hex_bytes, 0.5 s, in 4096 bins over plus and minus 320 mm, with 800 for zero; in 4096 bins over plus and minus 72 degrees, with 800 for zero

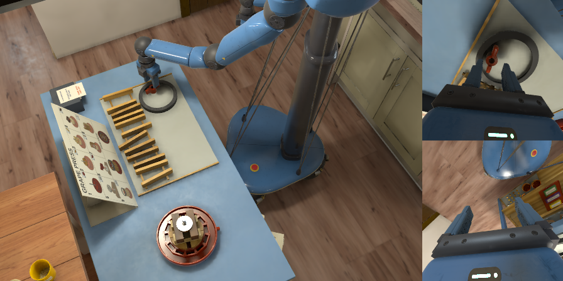R 131 1466 1423, 0 100 0, -7 0 -100, 94. L -288 1495 1188, 0 100 0, 76 0 -65, 43. Base. Camera 2355, -2 86 51, 100 2 0

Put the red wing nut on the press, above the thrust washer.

8008008008008008000007FE7FE8C68098047F2F85800800800
